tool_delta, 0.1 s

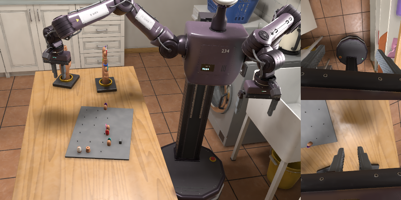R -376 735 1164, 0 100 1, -99 0 10, 28. L 415 645 840, 0 100 0, -100 0 0, 110. Base. Camera 1829, 3 59 81, 100 -6 0

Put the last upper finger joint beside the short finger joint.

R545477517501501498500 L501500500500500500500 B500500500
